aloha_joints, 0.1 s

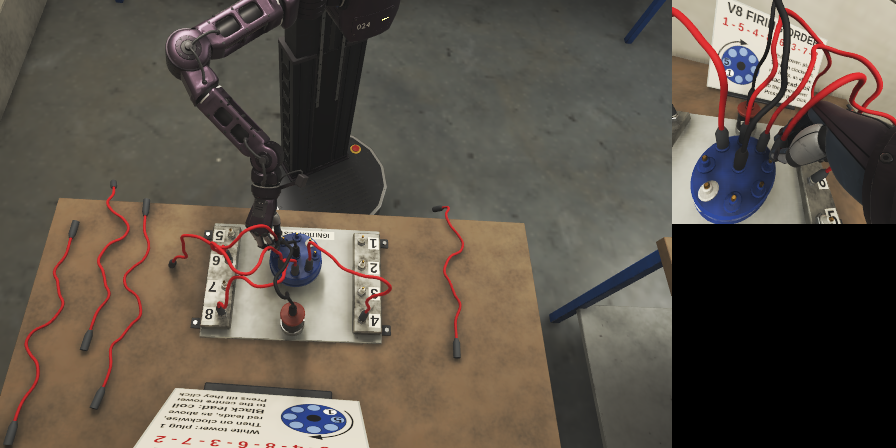R joints 80 84 -105 106 31 -48 113, 479 -444 1002, 33 16 -93, 58 -81 6, 9, tips 12 29 105, 18 51 108, 2 51 107, -8 33 56, -18 33 50. Torso joints 773. Base. Camera 919 -626 2069, -35 28 -90, 47 88 8
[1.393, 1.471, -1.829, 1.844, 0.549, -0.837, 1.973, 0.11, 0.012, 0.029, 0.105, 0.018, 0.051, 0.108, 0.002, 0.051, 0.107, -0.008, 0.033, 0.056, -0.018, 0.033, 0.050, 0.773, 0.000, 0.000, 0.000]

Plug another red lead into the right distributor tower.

[1.375, 1.459, -1.836, 1.830, 0.527, -0.823, 1.997, 0.00, 0.012, 0.053, 0.096, 0.017, 0.040, 0.104, 0.004, 0.038, 0.102, -0.008, 0.034, 0.055, -0.018, 0.033, 0.050, 0.773, 0.000, 0.000, 0.000]
